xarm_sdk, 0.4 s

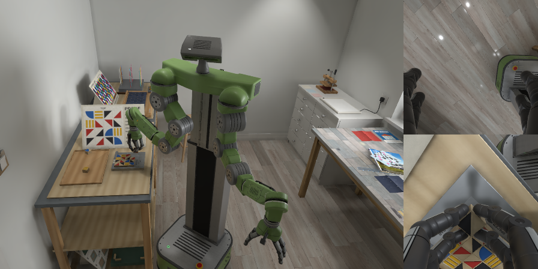R 55 -459 76, 0 0 -100, 10 100 0, 4, tips 19 -9 146, 18 11 146, -18 10 146, -18 -11 146. L 346 532 141, 0 0 -100, 0 -100 0, 126, tips 18 74 147, 18 -74 147, -18 -74 147, -18 74 147. Base. Camera 1140 672 1094, -74 -44 -50, -53 84 5
right.set_servo_cartesian([54.6, -459.2, 76.2, -179.8, 0.1, 174.3])
right.set_gripper_position(29)
right.move_thumb(19.0, -9.3, 145.8)
right.move_index(18.4, 11.0, 145.8)
right.move_middle(-18.4, 10.4, 145.9)
right.move_ring(-18.4, -10.8, 145.6)
left.set_servo_cartesian([346.2, 532.0, 140.7, 179.9, 0.1, 0.0])
left.set_gripper_position(850)
left.move_thumb(18.4, 74.0, 146.6)
left.move_index(18.4, -74.1, 146.5)
left.move_middle(-18.4, -74.1, 146.5)
left.move_ring(-18.4, 74.1, 146.5)
base.move(0.0, 0.0, 0.0)

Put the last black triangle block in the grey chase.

right.set_servo_cartesian([53.4, -459.3, 71.7, -179.9, 0.1, 174.1])
right.set_gripper_position(0)
right.move_thumb(18.4, -0.4, 141.7)
right.move_index(18.4, -1.9, 140.4)
right.move_middle(-18.4, -3.3, 139.7)
right.move_ring(-18.4, 1.5, 140.4)
left.set_servo_cartesian([346.2, 532.1, 140.6, 180.0, 0.1, 0.0])
base.move(-0.1, 0.0, 0.0)
